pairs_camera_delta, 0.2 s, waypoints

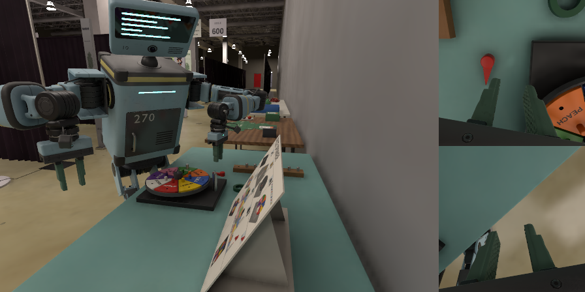R -393 100 634, 1 96 26, -68 20 -71, 32. L -6 53 1049, 0 96 27, -43 24 -87, 30. Base. Camera 433, 0 -96 -27

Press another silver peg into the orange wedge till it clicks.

R: position x=+0 y=+0 z=+0 rotation rx=+0.0 ry=+0.0 rz=+0.1 | L: position x=+51 y=+5 z=+38 rotation rx=+0.0 ry=-3.4 rz=-0.9 | base forward=+0 left=+0 turn_left=+0.0
